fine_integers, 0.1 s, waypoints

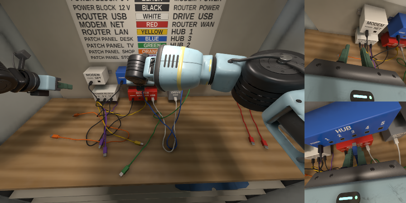R 660 48 186, 71 1 -71, 0 -100 -1, 14. L 590 381 222, 77 -8 -64, -9 -100 1, 34. Base. Head 0 40. Camera 187 0 478, 76 0 -64, 0 -100 0
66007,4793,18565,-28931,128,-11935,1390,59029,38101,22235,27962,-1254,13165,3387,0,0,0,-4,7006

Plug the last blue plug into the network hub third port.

66432,4579,18789,-28930,124,-11944,23,59024,38100,22243,27959,-1235,13188,3444,-19,-4,-4,-5,6924
